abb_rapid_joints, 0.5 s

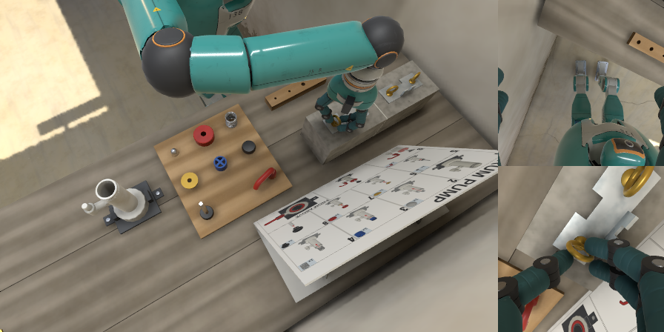R joints 114 62 -84 89 104 -87 35, 547 -188 970, 0 0 -100, 96 27 0, 11, tips 0 -15 145, 12 11 145, -12 14 146. L joints 170 -23 124 96 60 107 -126, 423 117 1176, 0 0 -100, 0 -100 0, 126, tips 0 75 145, 12 -74 147, -12 -74 147. Torso joints 428. Camera 601 -567 1568, -23 28 -93, 80 60 -1
T_ROB_R: MoveAbsJ [114.4,62.1,-83.7,88.8,103.7,-87.4,35.0], vmax, fine, tool0;
T_ROB_R: g_MoveTo 11.1;
T_ROB_R: Set_thumb [0.0,-15.4,145.0];
T_ROB_R: Set_index [11.5,11.2,145.4];
T_ROB_R: Set_middle [-11.5,14.3,146.3];
T_ROB_L: MoveAbsJ [170.1,-23.2,123.6,95.9,59.9,107.3,-125.9], vmax, fine, tool0;
T_ROB_L: g_MoveTo 126.1;
T_ROB_L: Set_thumb [0.0,75.1,145.4];
T_ROB_L: Set_index [11.5,-74.1,146.5];
T_ROB_L: Set_middle [-11.5,-74.1,146.5];
Set_torso [427.9];

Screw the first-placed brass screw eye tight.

T_ROB_R: MoveAbsJ [114.1,62.2,-83.7,88.9,103.4,-87.1,34.4], vmax, fine, tool0;
T_ROB_R: g_MoveTo 3.1;
T_ROB_R: Set_thumb [0.0,-11.4,145.0];
T_ROB_R: Set_index [11.5,8.6,146.5];
T_ROB_R: Set_middle [-11.5,8.7,146.7];
T_ROB_L: MoveAbsJ [170.1,-23.2,123.6,95.8,59.9,107.3,-125.9], vmax, fine, tool0;
